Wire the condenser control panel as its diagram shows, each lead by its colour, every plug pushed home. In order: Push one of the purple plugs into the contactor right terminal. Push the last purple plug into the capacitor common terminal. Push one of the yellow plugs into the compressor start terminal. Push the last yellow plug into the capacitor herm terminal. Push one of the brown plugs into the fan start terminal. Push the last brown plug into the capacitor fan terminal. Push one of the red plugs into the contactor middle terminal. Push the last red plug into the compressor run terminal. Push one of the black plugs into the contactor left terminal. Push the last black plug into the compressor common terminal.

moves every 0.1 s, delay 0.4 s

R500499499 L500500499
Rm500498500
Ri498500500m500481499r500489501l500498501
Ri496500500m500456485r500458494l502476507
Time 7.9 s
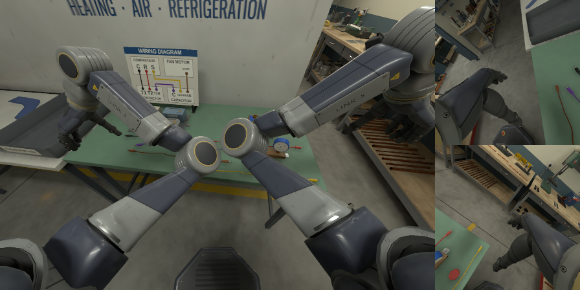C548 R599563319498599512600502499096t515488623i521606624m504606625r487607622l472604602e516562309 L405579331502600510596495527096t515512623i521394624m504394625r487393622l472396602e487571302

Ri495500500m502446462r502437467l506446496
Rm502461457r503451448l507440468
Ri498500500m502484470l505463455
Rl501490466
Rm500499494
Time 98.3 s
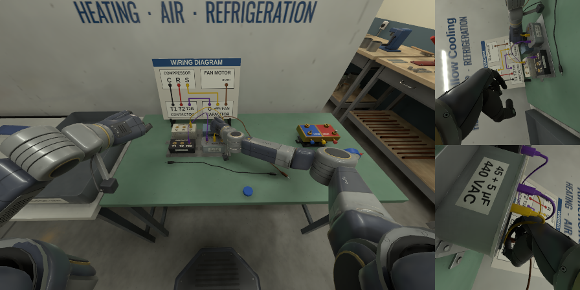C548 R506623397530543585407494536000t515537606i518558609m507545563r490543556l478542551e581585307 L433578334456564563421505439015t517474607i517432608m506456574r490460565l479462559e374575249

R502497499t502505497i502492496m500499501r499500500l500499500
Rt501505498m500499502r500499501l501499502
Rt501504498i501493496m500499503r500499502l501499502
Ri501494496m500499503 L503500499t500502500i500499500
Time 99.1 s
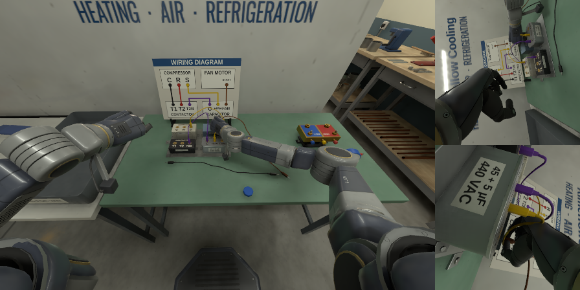C548 R506623397530543585407494536001t517535607i519556610m507545563r490543556l478542551e581585306 L433578334456564563421505439015t517474607i517432608m506456574r490460565l479462559e374575249

R492491476i499506500m500501504 L543521509490504489500
R491482473r500501503 L547522509488504488500
R500462473499505502500r500500502l500500501e507482504 L551522507487503487500e521508542
R514445476497510505500r500500501l500500501e512471504 L555521506487503487500e525509541
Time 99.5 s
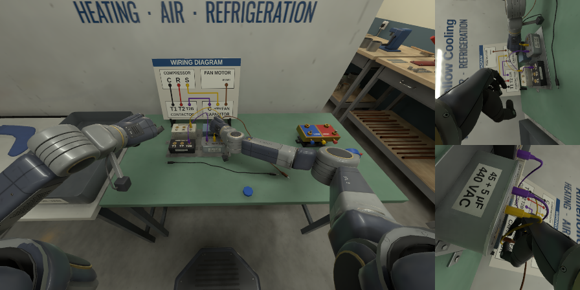C548 R505621395531542585407494537010t517529607i518565608m507543572r490540562l478539556e582585306 L443584336465573559419509441017t517476607i517431608m506456574r490460565l479462559e376577256

R530443477493512506500 L558519505487503487500e531512540
R541449477490512505500 L561518504486503488500e534511539
R548455476488510505500 L563517502485502489500e539508538
R551459475487508506500 L564515501485502490500e542507535
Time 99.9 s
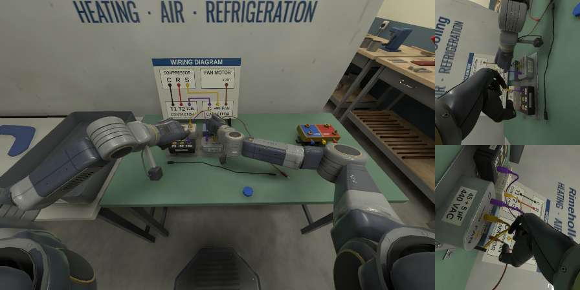C548 R504609384534544583409492541016t518526606i517568608m507544574r490540566l478539559e584582306 L465595339483588545419513444017t517476607i517431608m506456574r490460565l479462559e384581274

R554465474488506507500 L565514499486502491500e545506531
R556472474490504507500 L566513498486501491500e548505527
R557478474492501507500 L566512498485501492500e550505523
R556484474495499507500 L565512497485500492500e551504519
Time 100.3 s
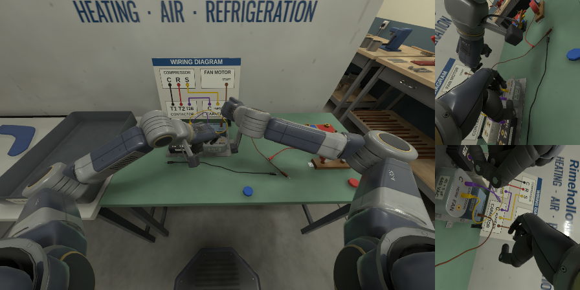C548 R523588373541559569417492556016t517526606i517568608m507544574r490540566l478539559e596567303 L493603340500597524419514443017t517476607i517431608m506456574r490460565l479462559e399585292

R554489475499498506500 L565513496486499492500e551504514
R551494476502497506500 L564514495487498493500e552504509
R546499476506498506500e513536439 L563518494487498493500e552505504
R542503477508499505500 L561522493488497493500e550506499
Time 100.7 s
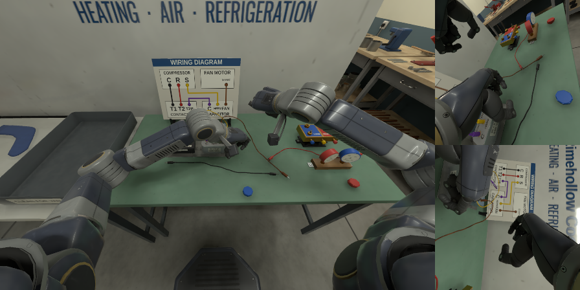C548 R547577362537572559420492560016t517526606i517568608m507544574r490540566l478539559e613561285 L523610339513599500419510442017t517476607i517431608m506456574r490460565l479462559e420587305

R536506480509500503500 L555526492490497494500e546508494
R530507483510501502500 L547531492491496495500e541509491
R523508486509501501500 L536533493493496496500e533510490
R516507489507502501500 L525529494495496497500e524509490
